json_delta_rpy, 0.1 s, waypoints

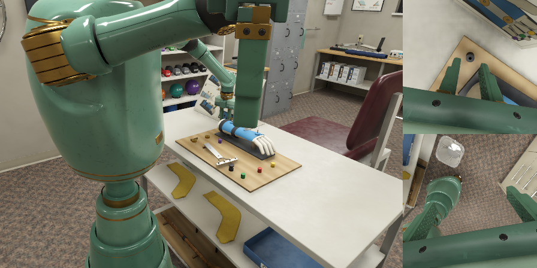R 397 -436 535, 0 0 -100, 0 -100 0, 110. L 287 656 63, 0 1 -100, 94 -35 -1, 30. Base. Camera 397 -725 620, -15 89 -42, 98 18 3

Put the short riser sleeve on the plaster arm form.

{"right": {"position": {"x": 0.4, "y": -0.3, "z": -0.8}, "rotation": {"roll": 0.0, "pitch": 0.3, "yaw": 0.0}}, "left": {"position": {"x": 0.0, "y": 0.0, "z": -20.0}, "rotation": {"roll": 0.0, "pitch": 0.0, "yaw": -0.1}}, "base": {"forward": 0.2, "left": 0.1, "turn_left": 0.0}}
